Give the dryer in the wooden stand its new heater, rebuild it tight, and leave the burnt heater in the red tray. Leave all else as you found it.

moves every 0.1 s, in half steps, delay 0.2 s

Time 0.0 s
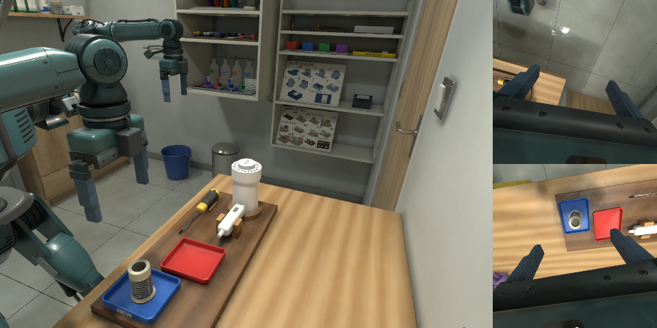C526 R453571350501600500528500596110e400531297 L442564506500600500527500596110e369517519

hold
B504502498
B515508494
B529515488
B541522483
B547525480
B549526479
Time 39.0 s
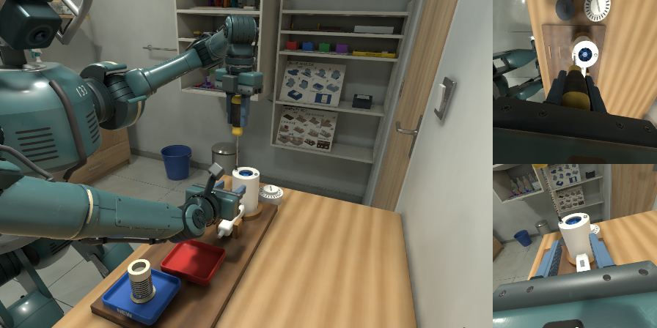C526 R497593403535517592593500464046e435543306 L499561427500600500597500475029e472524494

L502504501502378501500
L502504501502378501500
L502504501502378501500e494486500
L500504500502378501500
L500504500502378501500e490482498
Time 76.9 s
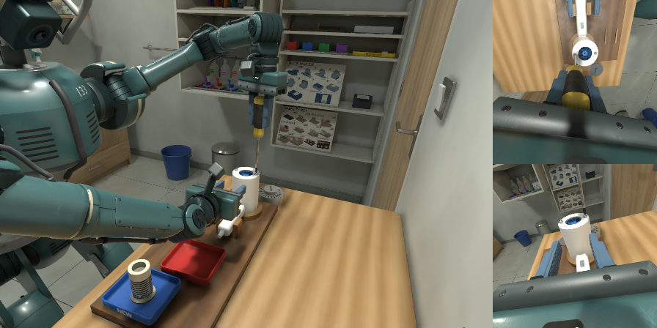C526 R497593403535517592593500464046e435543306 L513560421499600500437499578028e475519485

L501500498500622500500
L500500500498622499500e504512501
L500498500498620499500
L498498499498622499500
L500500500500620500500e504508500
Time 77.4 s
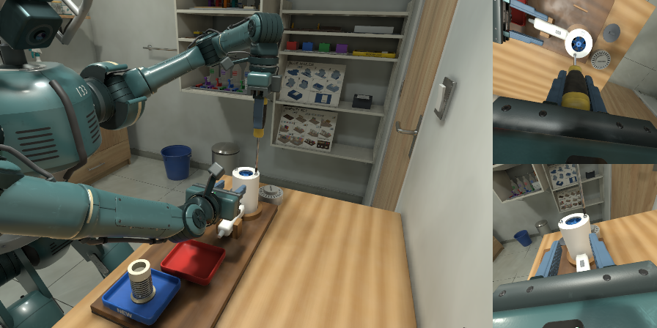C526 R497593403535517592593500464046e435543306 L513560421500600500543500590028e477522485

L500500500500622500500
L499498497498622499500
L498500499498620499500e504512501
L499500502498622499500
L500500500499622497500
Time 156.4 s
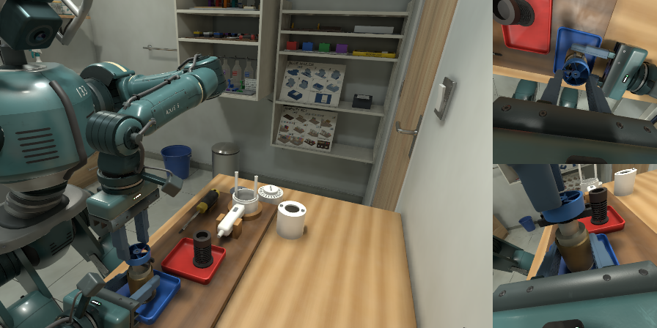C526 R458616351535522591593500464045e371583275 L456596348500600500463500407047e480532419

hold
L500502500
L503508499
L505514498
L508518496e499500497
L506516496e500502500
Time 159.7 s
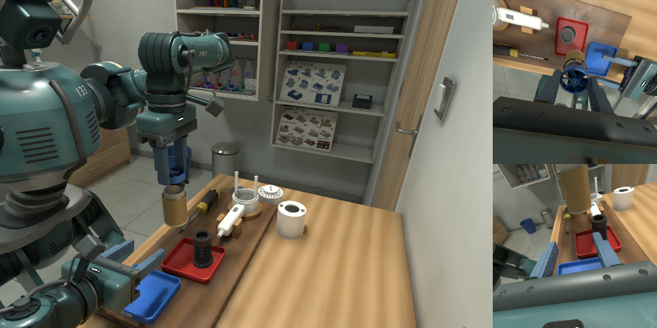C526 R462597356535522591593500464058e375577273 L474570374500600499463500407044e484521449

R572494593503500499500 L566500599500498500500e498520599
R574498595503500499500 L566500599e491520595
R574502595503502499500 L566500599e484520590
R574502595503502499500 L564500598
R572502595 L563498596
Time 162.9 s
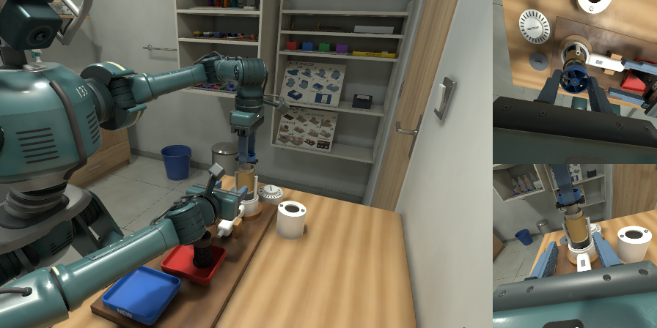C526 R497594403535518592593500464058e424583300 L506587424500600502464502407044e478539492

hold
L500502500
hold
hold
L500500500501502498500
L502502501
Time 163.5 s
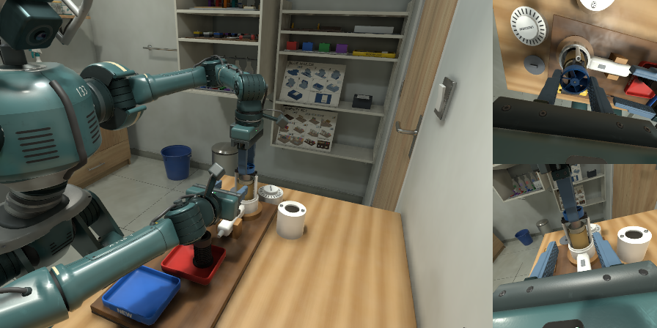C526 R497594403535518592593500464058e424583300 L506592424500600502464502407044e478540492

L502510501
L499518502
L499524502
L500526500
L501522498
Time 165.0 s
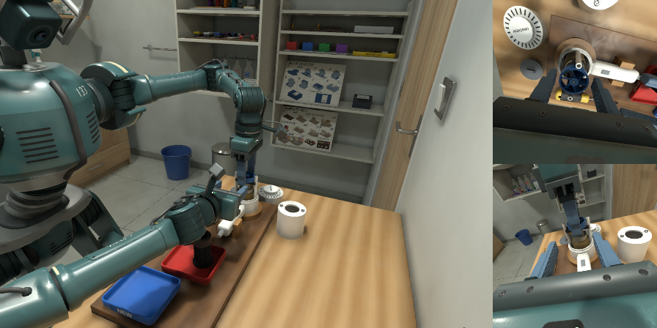C526 R497594403535518592593500464058e424583300 L507600424501600503463503407058e479543493

L500490500498500499500
L501474498497500501500
R496504505492500504500 L516468491497500501507
R486514514478500509500 L539476480497500501500
R478526524462500516497 L562486472497500501516
R471534528450500520500e559336524 L574496466e527494444
R467538526440500523500e555334554 L580502463e528494436
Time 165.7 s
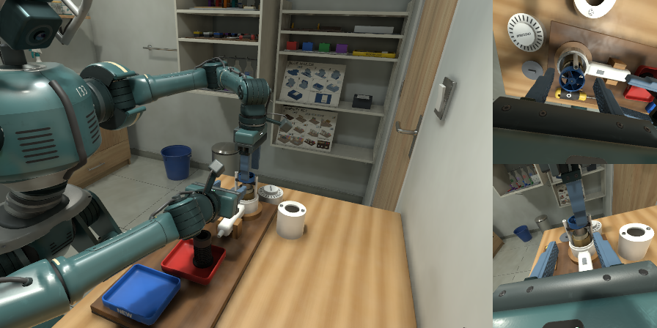C526 R496596406534529589593500464057e429569300 L512594421500600500463500407069e481541488

R457544529430500528497e553340594 L584516463501498498510e525502432
R449550535415502533500e548356641 L587542460e529516421
R444552537406504536497e540390676 L574558467
R443548534405502538500e527442693 L543558482
R447536527420500532500e516494666 L517540494
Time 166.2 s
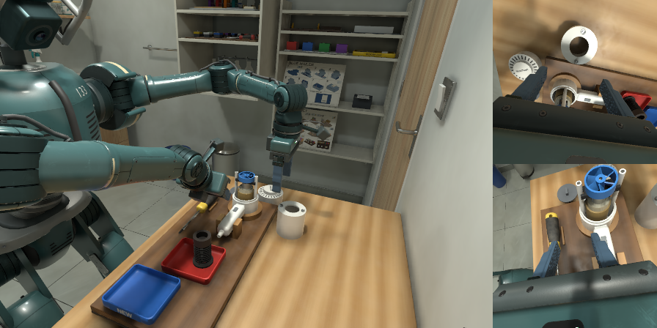C526 R484608414520583552593500464049e443531329 L533599411499600500464500407087e488543469

R458520523442498524500e513540609 L505518498499500497500
R476512513467500514500e512562547 L503504499
R490506503e509544512
R498502499496500500500
hold
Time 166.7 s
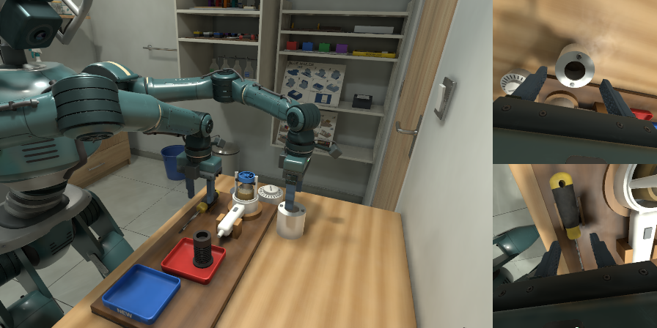C526 R474615420500600501593500463049e446538353 L537606410500600500464500407087e489546467

R500500500500500500500
hold
hold
R499514502500500500495e503516499 L500514500
R499528502500500500492e506536496 L499530502
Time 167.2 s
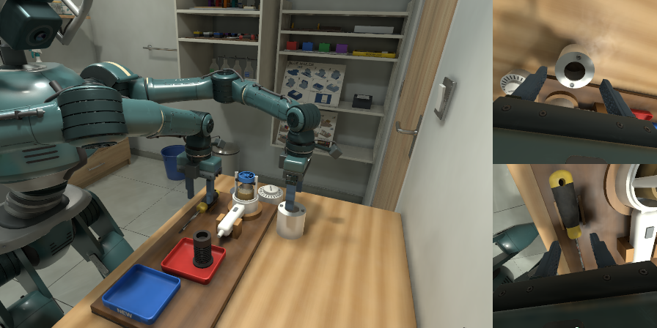C526 R474615420500600500593500463049e446538354 L537606410500600500464500407087e489546467

R501536503e506544496 L499544502
R501532503e504538500 L499544502
R499526502e503532499 L500542500
R500522500e502524501 L500534500
Re502516501 L498520499
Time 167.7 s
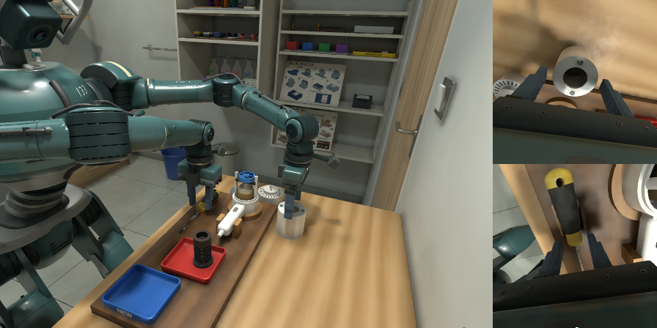C526 R474623420500600500593500463041e447547353 L537616410500600500464500407087e489550467

R500504500
hold
R500504500500500500471 L502500501500500500473
hold
hold
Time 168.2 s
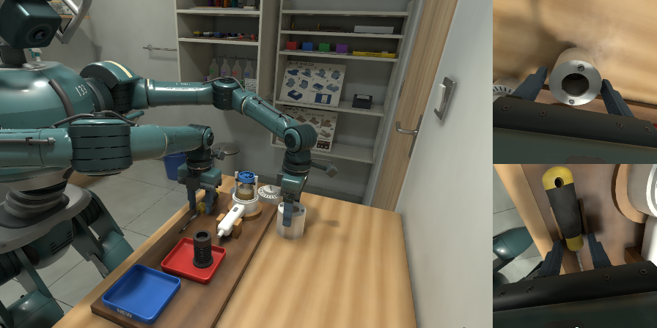C526 R475624420501600500593499463038e447549353 L537618410500600500464500407086e489551467

hold
hold
R497504501
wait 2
R497488501 L500484500
R497468501502498501500 L500464500
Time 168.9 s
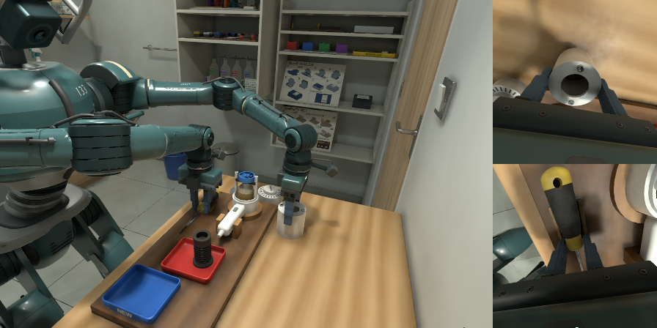C526 R475624420501600500593499463026e447549353 L537618410500600500464500407073e489551467

R502446501515500495500 L500432500
R504434501529500490500 L500406500
R508422503550500480500 L500388500
R508412503567500474500 L495386502e494448500
R508402503577500471500 L479400509e487450517
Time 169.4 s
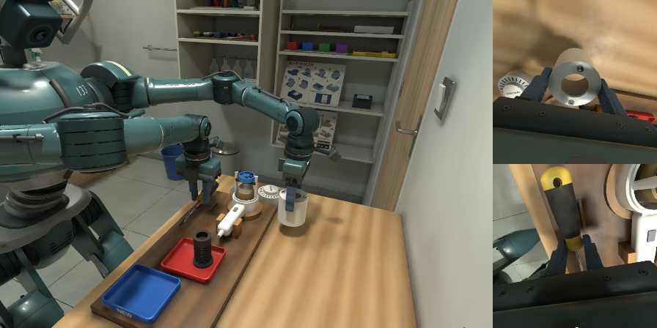C526 R475612421506599515593500463026e447543339 L537602410500600500464500407073e489543468

R506398502579500470500 L456422520
R506396502579500470500 L429454536
R506398502577500471500 L407480545
R507396498577500471500e454572428 L399496548
R504396495575500470500e457580448 L404500546e466502575
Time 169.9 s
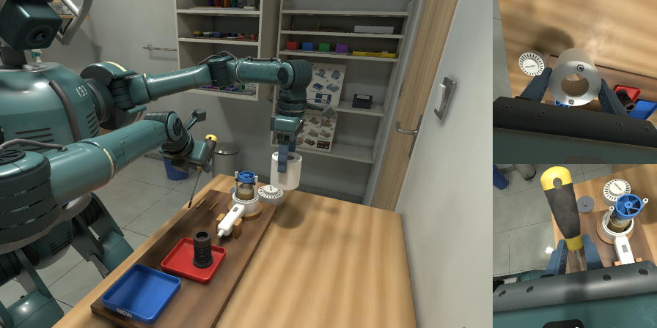C526 R477585421529561574593500463026e436553306 L526582415501600500464500407073e483536481

R503414492562500476500e466576470 L426502534501502503500e472500554
R502442494542500484500 L454502521
R503472497522500491500 L477504511
hold
hold
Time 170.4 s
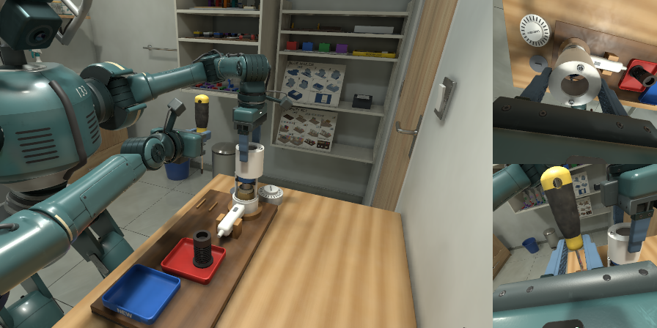C526 R477564419536507593593500464026e429569299 L507581424500600500463500407073e477536493

R499500502
hold
hold
R500500500 L501500498
L499504497
L499518497
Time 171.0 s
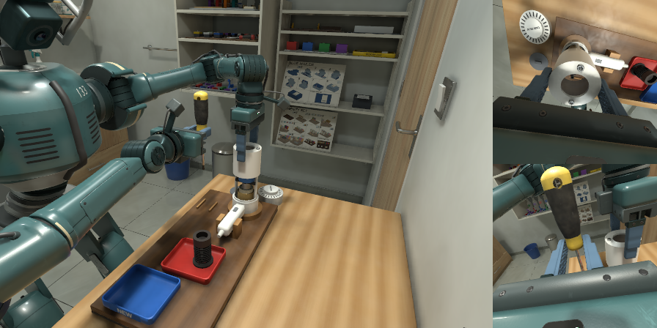C526 R477563420536506593593500464026e429569299 L507582424500600500463500407073e477536493

L498536499
L500552500498500499500
L499560502
L499552502
L500536500
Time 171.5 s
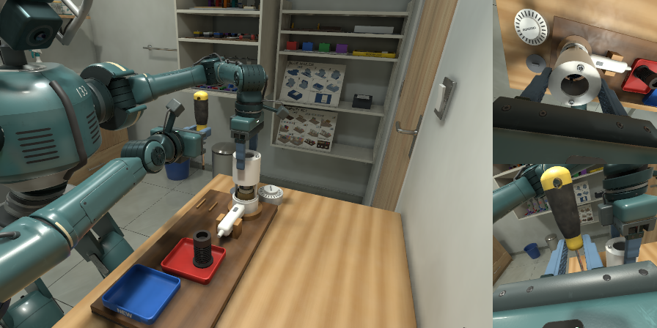C526 R477563420536506593593500464026e429569299 L506592424501600500463500407073e478541494

L501518498
hold
L500500500
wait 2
L499500502
hold
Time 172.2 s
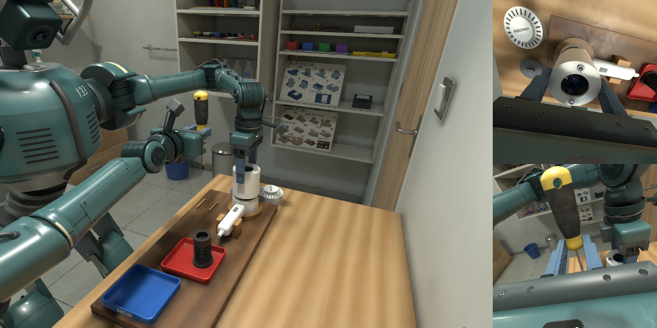C526 R477563420536506593593500464026e429569299 L507597424501600500463500407073e478543494

L497504501
L498506499
L500508500
L500508500
hold
hold
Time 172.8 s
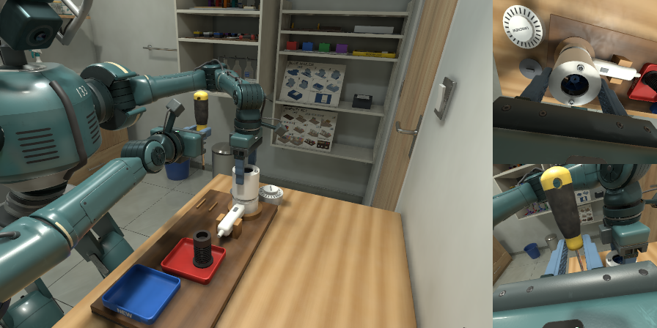C526 R477563420536506593593500464026e429569299 L506599424501600500463500407073e478543494

hold
L500496500
L500494500
hold
hold
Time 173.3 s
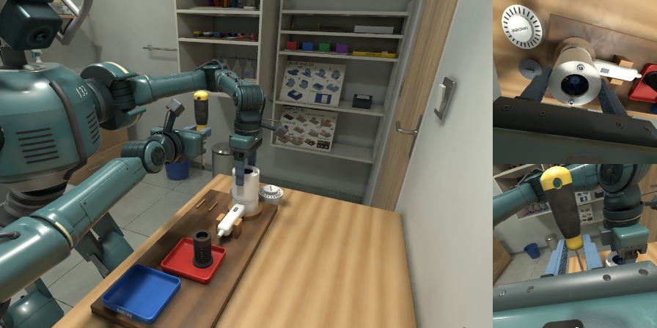C526 R477563420536506593593500464026e429569299 L506598424501600500463500407073e478543494

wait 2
L500500500502502501500
L500502500
L500504500e501494498
L500504500
hold
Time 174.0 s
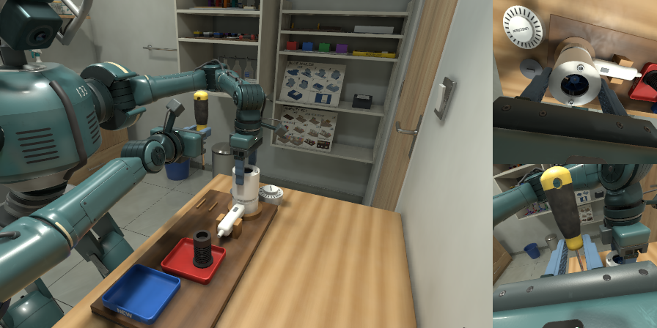C526 R477563420536506593593500464026e429569299 L506599424500600500462501407073e478543494

hold
hold
L502500501498498499500
L503500499
L501502498
L500506500
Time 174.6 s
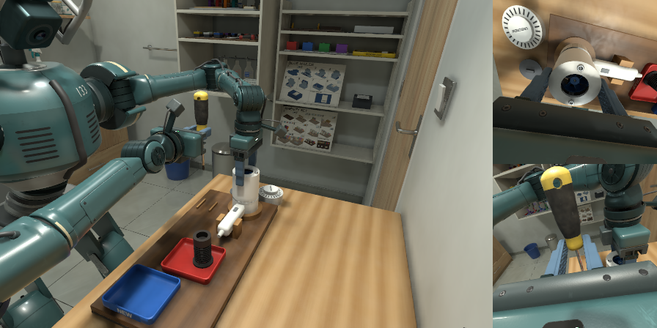C526 R477563420536506593593500464026e429569299 L507599424501600500463500407073e478543494

L500508500
L500508500
hold
hold
hold
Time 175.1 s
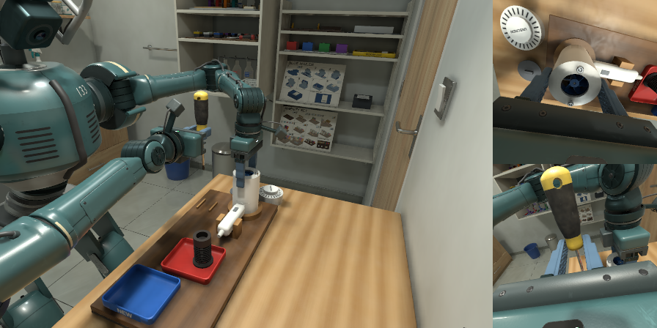C526 R477563420536506593593500464026e429569299 L507600424501600500463500407073e478543494

L500502500500500500511
hold
hold
hold
L498492499
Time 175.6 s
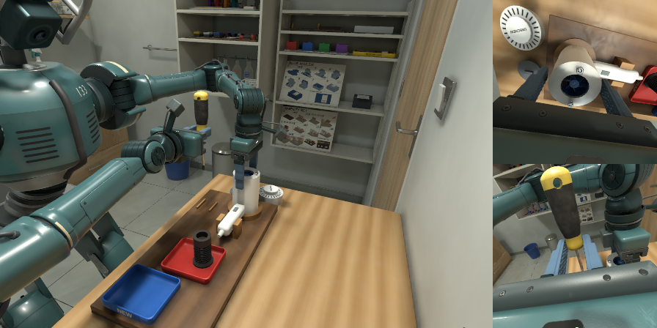C526 R477563420536506593593500464026e429569299 L507601424501600500463500407084e478543494

L500474500
L500444500500494500495
L502412501501484498500
L500390500500460500485e497458490
L500382500500426500500e496450488
L502378501502402501480e495446483
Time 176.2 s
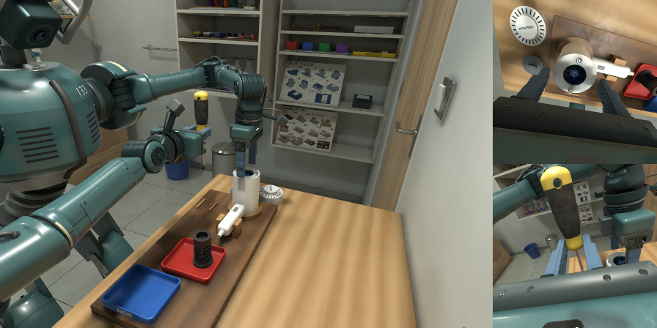C526 R477563420536506593593500464026e429569299 L507586424501600500472500404075e477537493

L502376501501390503500e494440476
L500376500499386502500e490436475
L500378500500386500500e480422473
L488390498502384501500e466412477
L468412495501384503500e463424484
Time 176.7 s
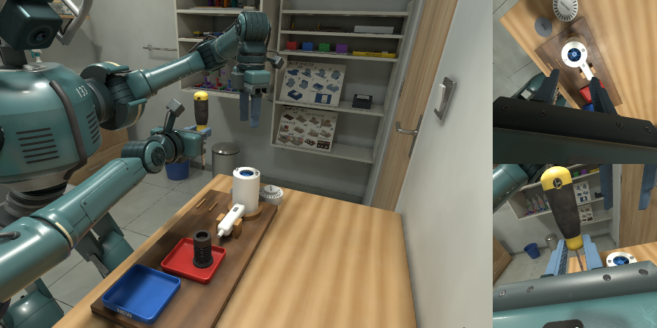C526 R477563420536506593593500464026e429569299 L507553424501600500560500420050e475520488

L441444491499386502500e460442500
L415476488500390500500e458458515
L401494485500392500500e460466517
L404500484499390502500e460468515
L424502487499388502500e460468509
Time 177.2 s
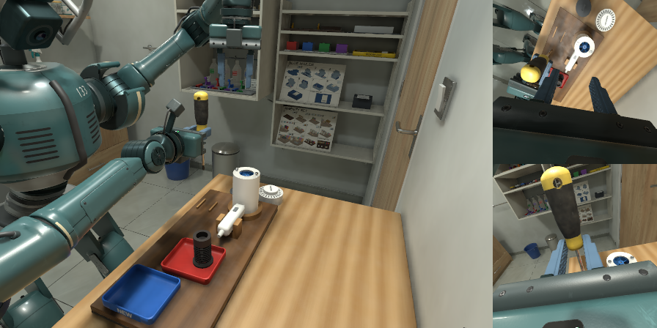C526 R477563420536506593593500464026e429569299 L492536422501600500599499512050e464505488

L454502492501386503500
L480502497501396503500e489490500
L494502498500422500500
L500502500500450500500
L500500500500476500500
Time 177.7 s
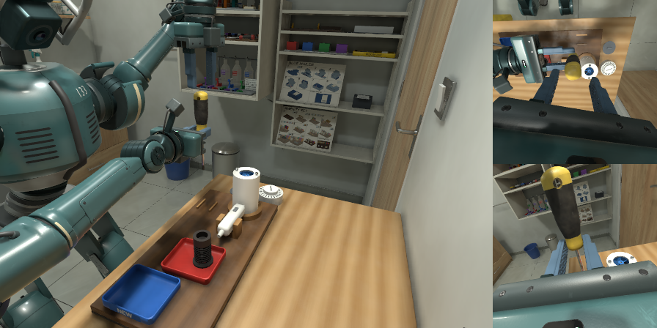C526 R477563420536506593593500464026e429569299 L478536419500600500546500589050e457499489

hold
hold
L500518500500502500496e511514504
L499538497500502500495e523526508
L499556497
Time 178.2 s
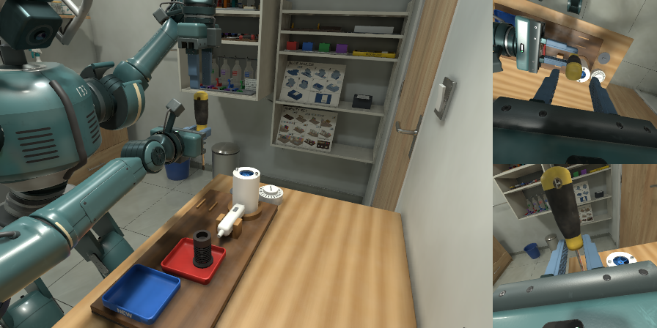C526 R477563420536506593593500464026e429569299 L478537419500600500531500595050e458500490

L498566499
L497566501
L500560500
L500546500
L500530500
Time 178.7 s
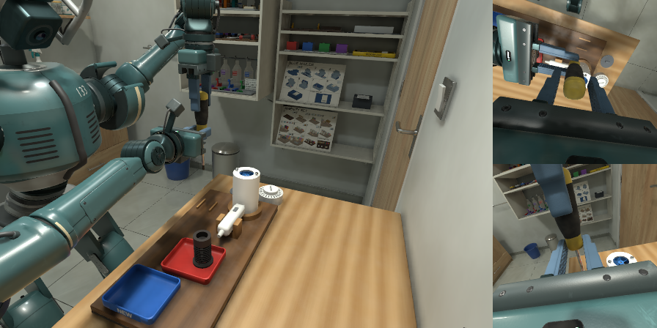C526 R477563420536506593593500464026e429569299 L478552419500600500531499595045e463507492

L500514500
hold
hold
L500500500500500500473
hold
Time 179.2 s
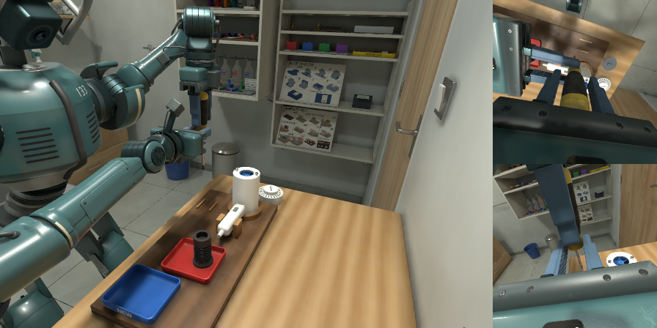C526 R477563420536506593593500464026e429569299 L478558419500600500531500595045e463508492

hold
hold
hold
hold
hold
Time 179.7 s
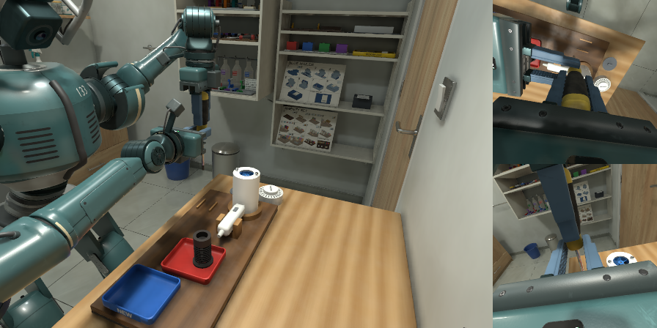C526 R477563420536506593593500464026e429569299 L478558419500600500531500595029e464508492

hold
R500500500500500500520
hold
hold
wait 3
R496500492
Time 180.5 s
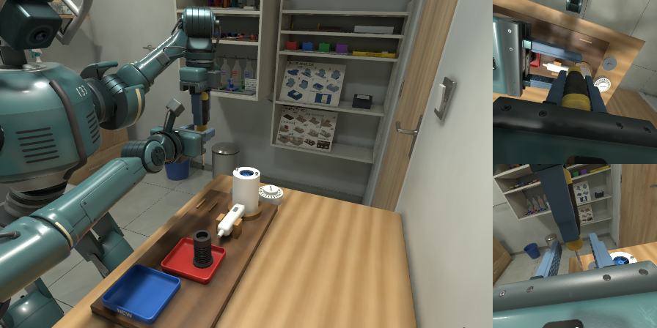C526 R477563420536506593593500464046e429569299 L478558419500600500531500595029e464508492

R492500480
R491504471 L506496502500494500500
R495508473 L517494506500484500500
R511524476497500501500 L541494515500462500500e494498504
R532546478495500502500e511382498 L572496524500430500500e496500505
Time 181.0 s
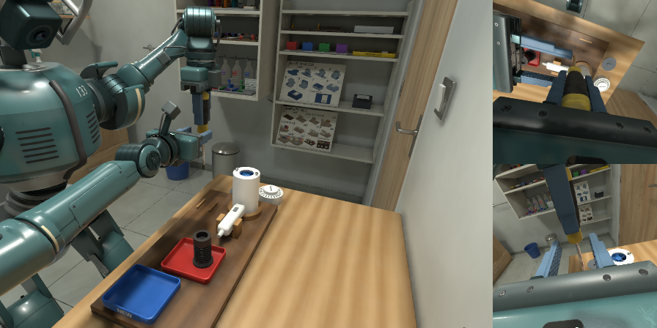C526 R476565414536507593593500464046e426565295 L481557420500600500523500597029e463508493

R553564473495500502500e523378519 L585498529500408500500e509514503
R563578468492500504500 L583500528500396500500e511512500
R563588468490500505500 L563504521500392500500e507506498
R563586468490500503500 L534504511500388500500e504506500
R550570474492500504500 L511506504500390500500e504508501
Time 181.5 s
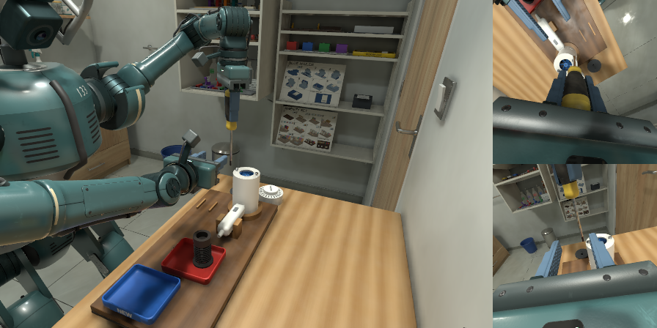C526 R489582407536513593593500464046e431543299 L499557426500600500446500584029e465510493

R536548483 L502504501500392500500e504506501
R520524492 L498500499500406500500
R505510498498500499500 L498498499500432500500
R501504498 L500498500500460500500
L500500500500484500500
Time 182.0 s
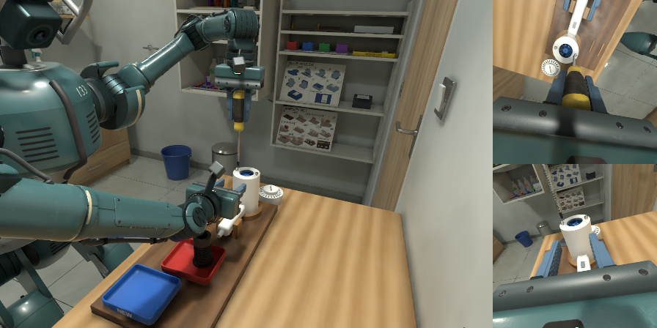C526 R497593403535517592594500465046e435544305 L500558427500600499401500513029e465511493

hold
hold
hold
L497504501501500503500
L496508500
L496514500501506503500
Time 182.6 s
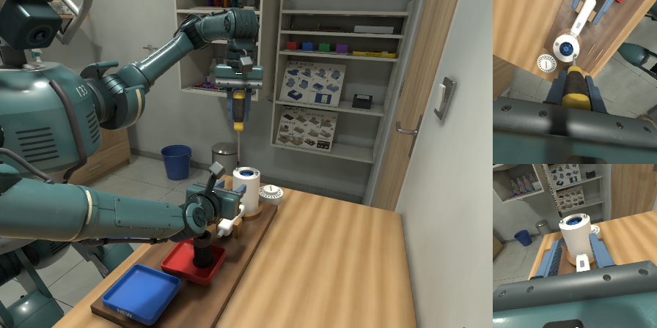C526 R497593403535517592593500465046e435544305 L500559427500600499400500505029e465510493

L498514499500516500500
L500510500500546500500
L500504500500578500500e506510500
L502504501500602500500
L502504501500616500500
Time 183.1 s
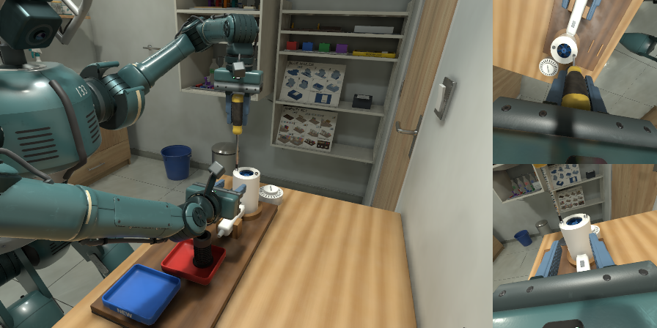C526 R497593403535517592593500464046e435544305 L499561427499600500407499537029e466512494

L502504501498622499500e511520504
L502504501498622499500
L500504500498622499500e508516503
L500504500498622499500
L500502500498622499500
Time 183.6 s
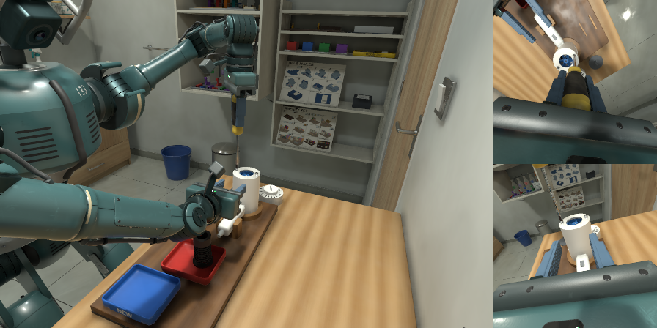C526 R497593403535517592593500464046e435544305 L500561427500600501490499599029e469517494

L500502500500622500500e508514503
L501502498500622500500
L501502498500622500500
R500500500 L500502500498622499500e502514505
L500502500498622499500
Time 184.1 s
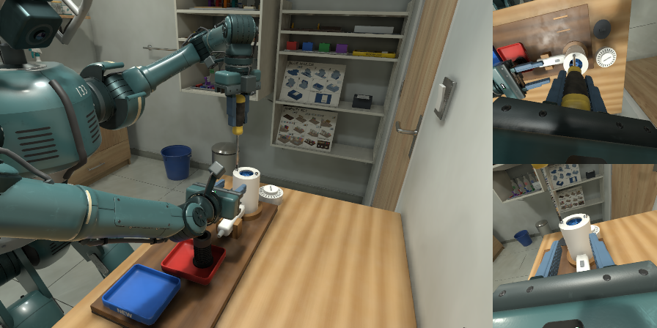C526 R497593403535517592593500464046e435544305 L500561427501600501585498553029e471521494

L501502498498620499500
L501502498500620500500e506514502
L501502498500622500500
L500502500498620499500
L500502500498622499500e504512501
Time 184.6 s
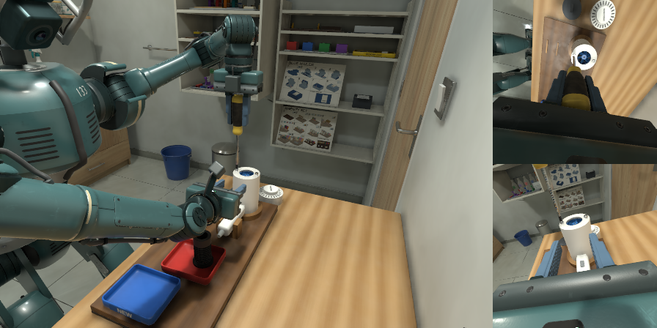C526 R497593403535517592593500464046e435543305 L500561427502600500585499447029e472525495

L500502500500622500500
L500502500500622500500
L500502500500622500500e504510500
L500502500500620500500
L500502500500620500500
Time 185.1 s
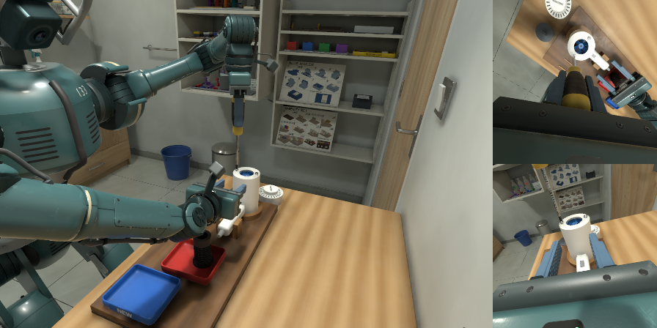C526 R497593403535517592593500464046e435543305 L500561427500600499489499401029e474528495

L500502500500610500500e505508498
L500500500500592500500
L500492500500550500500
L500486500500504500500
L500488500500454500500
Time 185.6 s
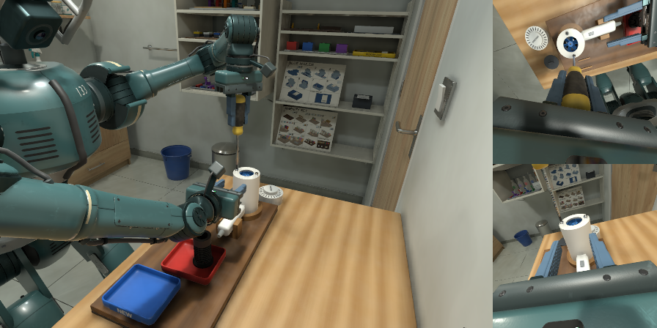C526 R498593403535517592593500464046e435543305 L500561427499600499418499443029e475530494

L500494500500416500500e493486502
L500498500500394500500
L500498500500384500500
L500500500500380500500e493486502
L500500500500380500500
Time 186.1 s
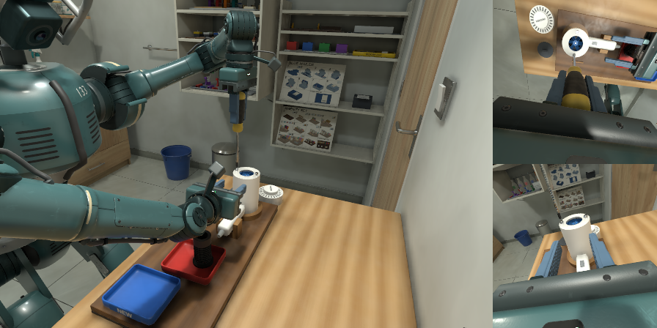C526 R497593403535517592593500465046e435543305 L500559427500600499478499402029e474528494

L500500500500380500500
L500500500499380502500e494486500
L500500500501378503500
L500498500501378503500
L500500500500378500500e494486500
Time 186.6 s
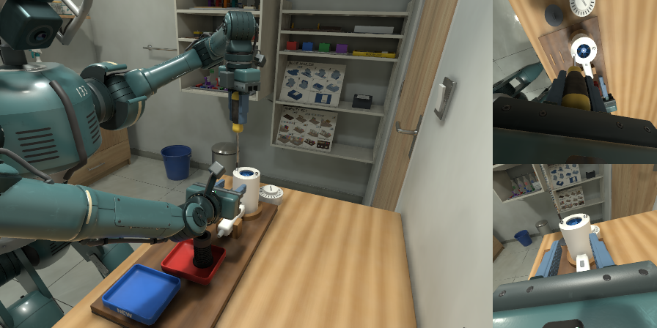C526 R497593403535517592593500464046e435544305 L500559427501600499578499437029e472524495

L500500500500380500500
L499498502500378500500
L500500500499380502500e492484499
L500500500499380502500
L500500500502378501500
